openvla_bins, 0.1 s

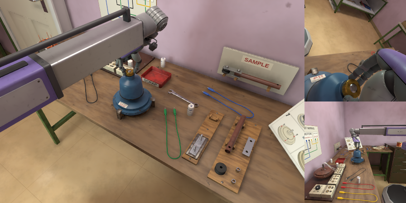R -92 -123 835, 3 70 72, -100 6 -2, 26, tips 15 27 121, 23 67 123, 5 67 122, -8 28 64, -17 31 56. Camera 696, -1 -71 -70

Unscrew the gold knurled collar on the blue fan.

127 128 128 128 134 134 70 128 126 128 128 128 128 128 128 128 128 127 127 127 128 127
